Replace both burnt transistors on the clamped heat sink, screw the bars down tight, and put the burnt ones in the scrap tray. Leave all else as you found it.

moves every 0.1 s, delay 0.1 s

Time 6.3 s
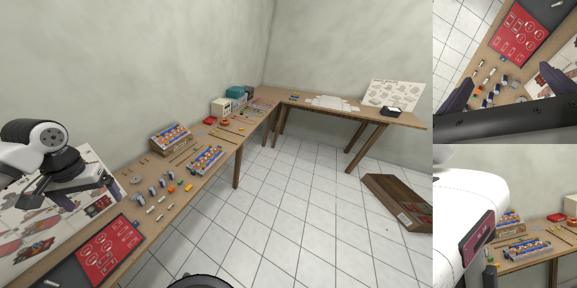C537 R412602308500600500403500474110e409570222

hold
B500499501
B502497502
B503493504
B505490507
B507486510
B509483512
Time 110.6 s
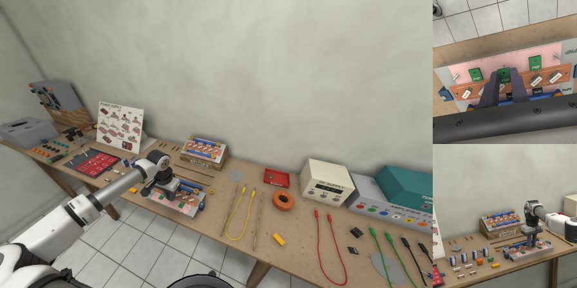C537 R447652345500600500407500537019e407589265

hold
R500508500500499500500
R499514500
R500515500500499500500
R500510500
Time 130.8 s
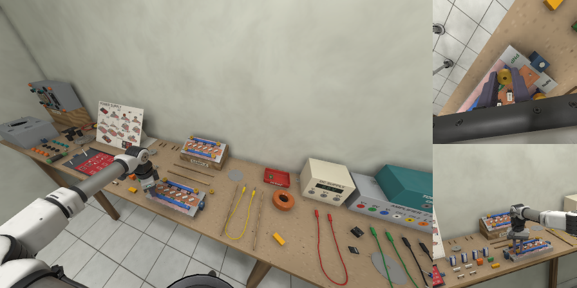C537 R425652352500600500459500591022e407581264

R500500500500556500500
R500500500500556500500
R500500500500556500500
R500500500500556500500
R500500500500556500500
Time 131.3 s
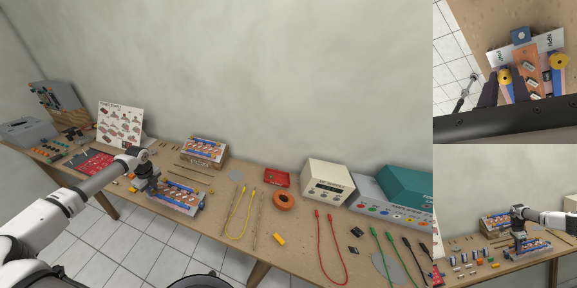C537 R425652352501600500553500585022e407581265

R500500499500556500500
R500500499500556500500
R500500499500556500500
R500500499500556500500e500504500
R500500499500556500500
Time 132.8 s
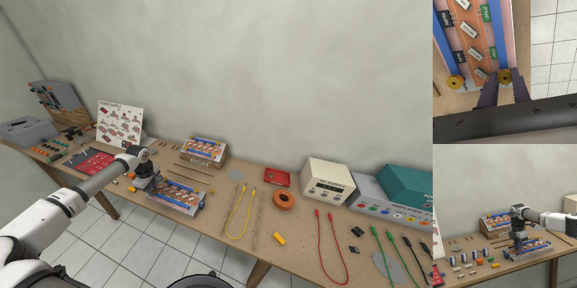C537 R425651352500600499464499407022e407582265

R499500500500556500500
R499500500500556500500
R499500501500556500500
R499500501500552500510
R499500501500534500500
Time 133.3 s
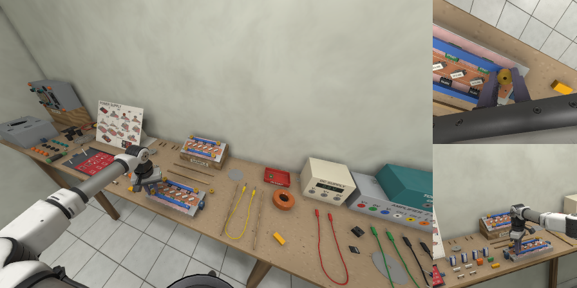C537 R425651352500600500402500479022e407583264

hold
hold
hold
R501500500500500500500
hold
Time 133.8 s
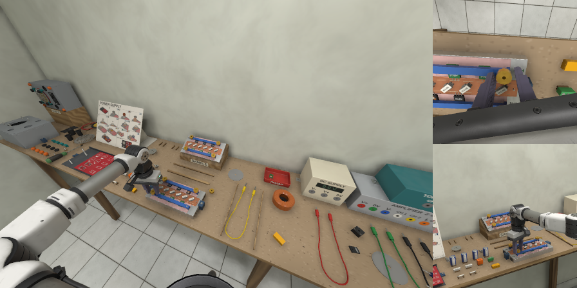C537 R425651352500600500400500508032e407583264

hold
hold
R500500500500478500500
R500500500500456500500
R500500500500445500500
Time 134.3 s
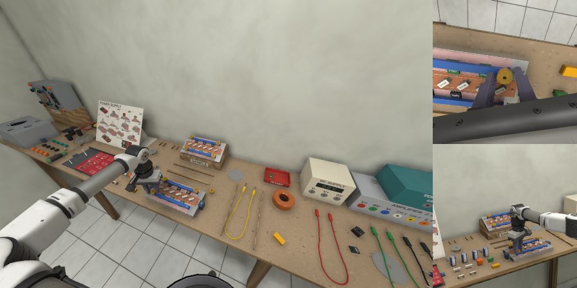C537 R425651352500600500401500489032e407583264

R500500500500445500500
R500500500500444500500
R500500500500444500500
R500500500500444500500e500500500
R500500500500444500500
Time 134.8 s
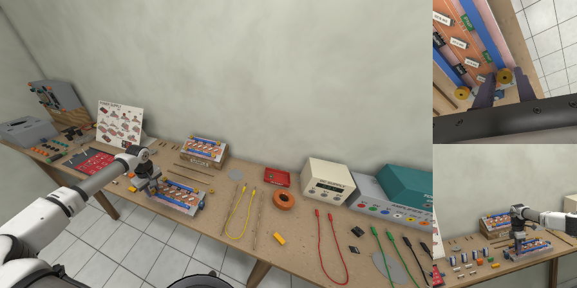C537 R425651352500600499453499412032e407581265

R500500500501444500500
R500500500501444500500
R500500499500444500500
R500500500500444500500
R500500500500445500500
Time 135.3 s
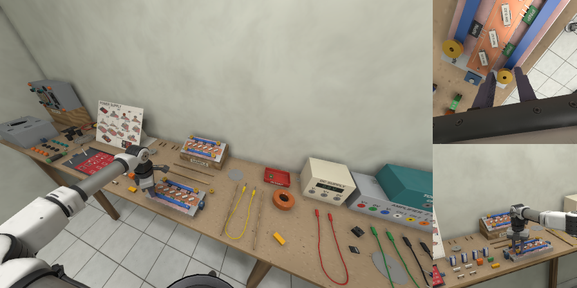C537 R425651352500600499548500412032e407580265

R500500500500445500500e500500500
R500500500500444499500
R500500500501444500500
R500500500500444500500
R500500500500444500500
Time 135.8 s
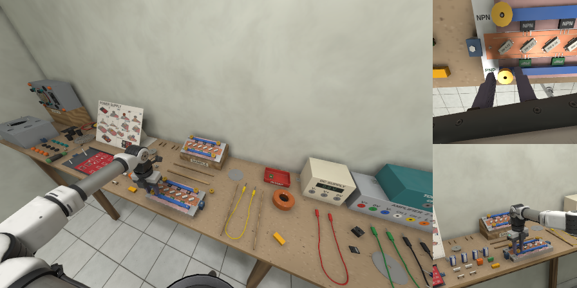C537 R425651352500600500600500490032e407579265

R500500500500444500500
R500500500500444500500e500500500
R500500500500444500500
R500500500500444500500
R500500500500445500500
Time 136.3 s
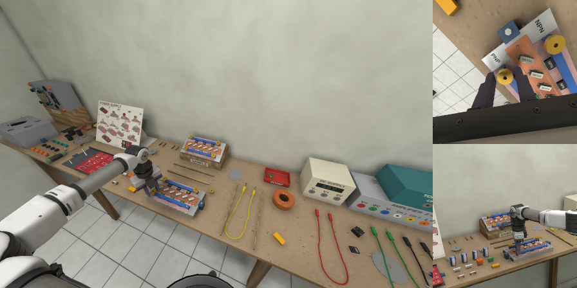C537 R425652352500600500563500578032e407578265

R500500500500445500500
R500500500500444500500
R500500500500444500500
R501500500500444500500
R500500500500448500500e500498499
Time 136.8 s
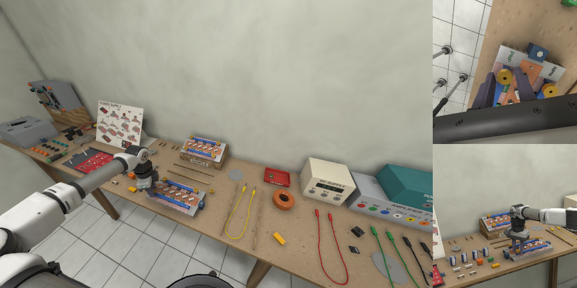C537 R425651352500600500471500596032e407576265

R500500500500466500500
R500500500500486500500
hold
R500500500500500500468
R500500500
hold
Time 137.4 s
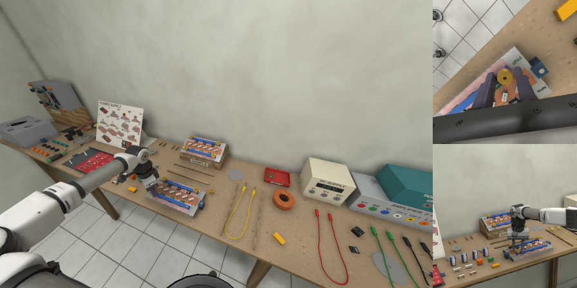C537 R425651352500600500435500576032e408575265

hold
hold
hold
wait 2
R500500500500522500500
R500500500500544500500
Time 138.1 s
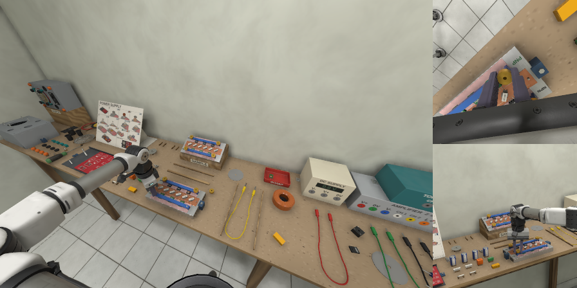C537 R425652352500600500435500576022e408575265

R500500500500555500500
R500500500500555500500
R500500500500556500500
R500500500500556500500
R500500500500556500500
